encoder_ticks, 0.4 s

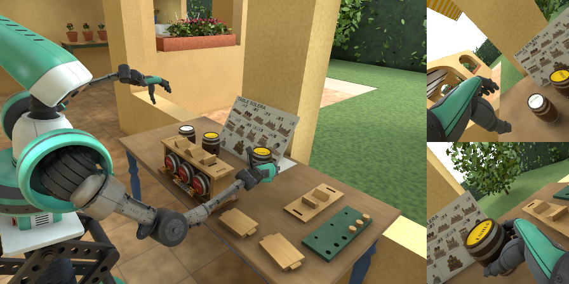R joints 47 18 -15 63 51 -26 49, 773 -190 114, 53 78 -34, 83 -56 0, 88, tips 15 -5 125, 21 98 125, 4 97 125, -13 96 122, -28 93 108. L joints 84 73 -57 115 45 -67 46, 601 327 315, 41 13 -90, -90 -6 -42, 81, tips 15 1 125, 21 -95 126, 4 -95 126, -13 -95 122, -27 -95 107. Torso joints 205. Base. Camera -24 -837 712, 57 69 -44, 78 -63 2
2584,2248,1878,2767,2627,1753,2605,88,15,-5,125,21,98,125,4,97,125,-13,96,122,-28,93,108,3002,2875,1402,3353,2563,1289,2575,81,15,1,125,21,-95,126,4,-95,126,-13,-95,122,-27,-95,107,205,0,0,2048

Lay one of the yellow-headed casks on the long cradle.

2594,2288,1849,2844,2665,1694,2550,73,17,41,124,21,73,126,4,81,124,-12,89,122,-28,93,108,3002,2876,1402,3354,2564,1289,2575,81,15,1,125,21,-95,126,4,-95,126,-13,-96,122,-27,-95,108,205,0,0,2048
